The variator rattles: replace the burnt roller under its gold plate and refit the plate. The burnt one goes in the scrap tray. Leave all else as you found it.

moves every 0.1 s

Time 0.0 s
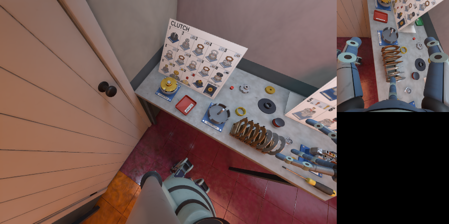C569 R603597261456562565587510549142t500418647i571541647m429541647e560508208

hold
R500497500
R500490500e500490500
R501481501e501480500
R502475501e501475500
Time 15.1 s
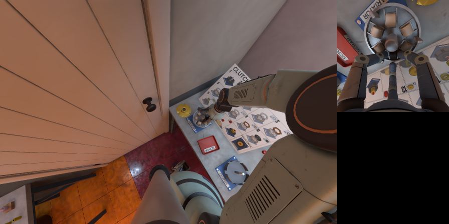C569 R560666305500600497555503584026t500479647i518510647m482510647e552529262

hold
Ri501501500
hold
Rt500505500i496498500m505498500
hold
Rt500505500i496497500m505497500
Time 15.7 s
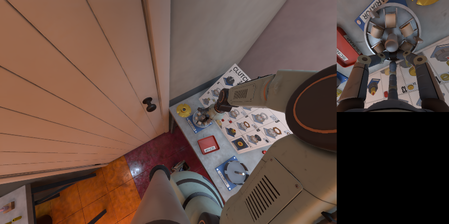C569 R560666305500600497555503584020t500482647i515509647m485509647e552529263

Rt500502499i497498498m503498498
R500501500t500506497i492495495m508495495
Rt500510495i487492492m513493492
R500500500t500509495i487491492
R500493500
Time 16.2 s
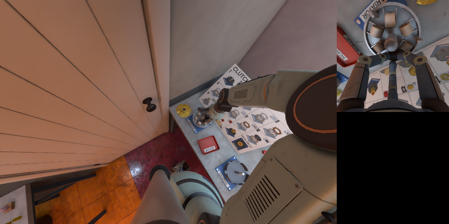C569 R560666305500600497555503584015t500485645i513510646m487507646e552529262

R500486500i488490493
R499479500i492489494
R500474499500501500500m503498499
R501472495499503500500
R501475489498505501500
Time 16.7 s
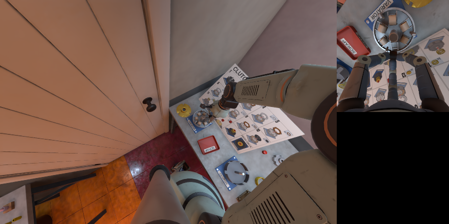C569 R561653304499600496557503582009t500484645i511510645m493503643e551522255

R501485477498506502500i493488495m503499498
R501496465498507502500
R502502457498508502500
R503505452498509502500
R503507449497509502500i493487494
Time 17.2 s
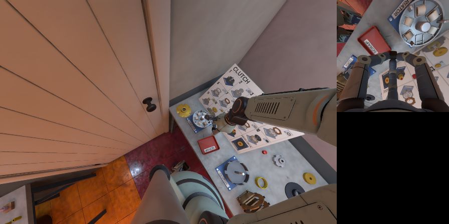C569 R561651285495600494567508573009t500484645i512509645m494504642e552515244

R503510451497509502500
R502518461497509501500
R501526473497507501500
R501525487497505501500
R501519495498504501500
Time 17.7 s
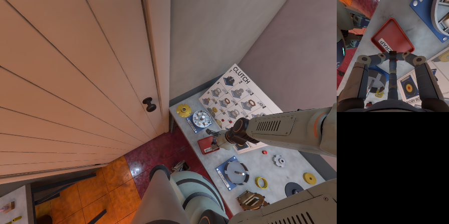C569 R562662267491599490577513562009t500484645i513508645m494503642e558518246

R500510499
R500503499
Rt500509496i493487494
R500500500
R499501500
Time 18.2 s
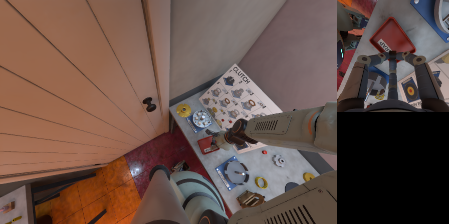C569 R562665266491599489578514561009t500484646i513508645m495503642e559520248

R498505500
R498510499
R498514499m501500500
R498517499
R499515500
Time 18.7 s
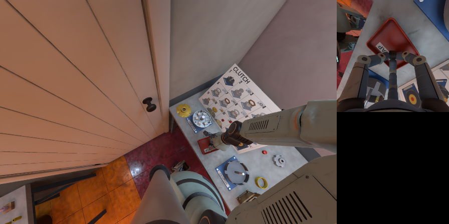C569 R561671266491599489578514561010t500484646i513508646m494503642e561524253

R500511500
R500505500
R500501500
hold
hold
Rt500507497i493492495m500499499
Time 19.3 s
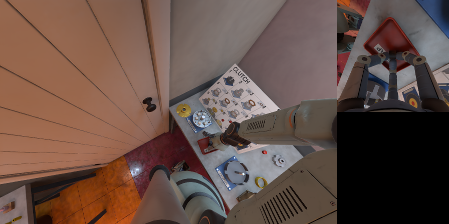C569 R561673266491599489578514561010t500483646i513508646m494503642e562526255

Rt500502499i498497499m500499500
Rt500499500i501500500m499501500
Rt500497500i503501500m497502500
Rt500495500i505502500m495503501
Rt500493500i507503500m490506503
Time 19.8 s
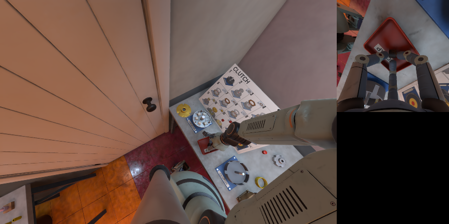C569 R561673266491599489578514561016t500480646i516510646m492505642e562526255

Rt500496501m489506504
Rm491505503
R500499500m494503502
R500492500i500500501m497502501
R500482500500501499500m498501501
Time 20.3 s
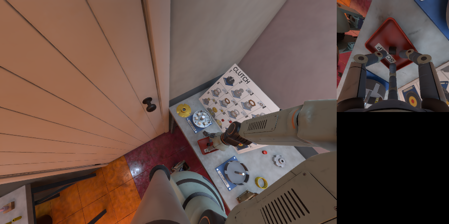C569 R561672266491599490578514561032t500476647i521512646m480511646e562525254

R501469501502502497500
R505460504505503495500m499501500
R513457509507505494500
R521456515508506493500
R526458519508506493500
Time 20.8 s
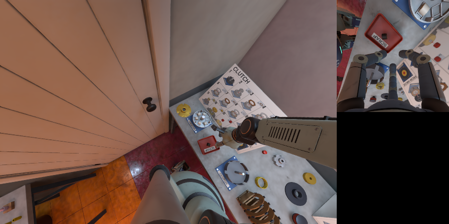C569 R569648272501600502584498555033t500476647i521512647m479512646e553510234

R528460521508506493500
R528461521508506493500
R528460521509506493500
R529460521510506493500
R530460521509506493500
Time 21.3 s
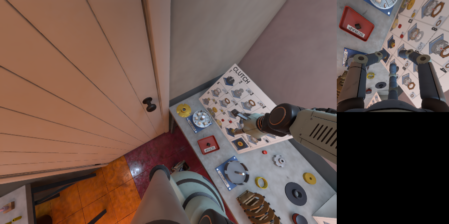C569 R583629282513598516588481544033t500476647i521512647m479512646e547504219

R529461522509506493500
R529461522510505493500
R529461522510505494500
R530462522510505494500
R534467523510506495500
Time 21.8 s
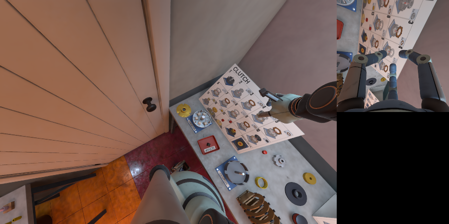C569 R601605297528590533588462528033t500476647i521512647m479512646e545503213

R537474525508505496500
R542482528501504501500
R545489530494504507500
R547499531491504509500
R546507530491503509500
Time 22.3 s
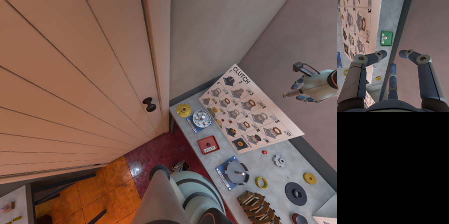C569 R625599312522594525593472523033t500476647i521512647m479512646e558509228

R542518527491503509500
R536529523491503509500
R526541517492504509500
R515549510492504508500
R507552505491503508500
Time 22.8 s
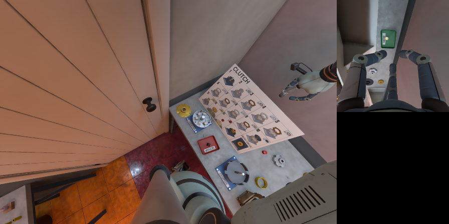C569 R639620321505600506598494519033t500476647i521512647m479512646e579533252

R503553502491503507500
R501554501495502504500
R500554500
R499552499
R500547500
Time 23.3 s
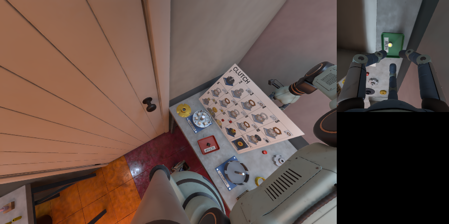C569 R639649321500600500598500517033t500476647i521512647m479512646e587550261

R500538500
R500525500
R500512500
hold
hold
